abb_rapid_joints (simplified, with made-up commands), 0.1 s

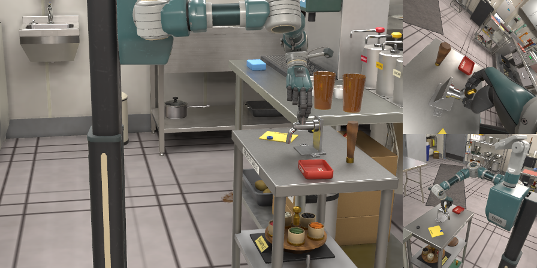R joints 95 7 -115 85 -91 102 -13, 508 -14 129, -1 0 -100, -1 -100 0, 25, tips 14 27 124, 23 66 125, 6 66 125, -10 41 57, -22 41 51. Torso joints 782. Base. Camera 115 -1923 652, 4 95 -30, 100 -4 1
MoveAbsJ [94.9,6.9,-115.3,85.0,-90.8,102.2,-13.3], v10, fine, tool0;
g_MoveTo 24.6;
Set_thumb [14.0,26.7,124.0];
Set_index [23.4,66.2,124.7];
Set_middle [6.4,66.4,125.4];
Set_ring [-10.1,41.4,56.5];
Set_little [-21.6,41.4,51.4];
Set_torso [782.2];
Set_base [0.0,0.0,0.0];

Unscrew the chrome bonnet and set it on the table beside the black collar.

MoveAbsJ [99.2,10.1,-119.5,98.0,-103.7,93.3,-30.1], v600, fine, tool0;
g_MoveTo 9.5;
Set_thumb [17.0,39.7,121.0];
Set_index [22.7,60.6,124.0];
Set_middle [6.4,59.1,123.0];
Set_ring [-10.1,43.4,55.5];
Set_little [-20.9,40.8,51.9];
Set_torso [781.3];
Set_base [0.1,-0.1,0.0];
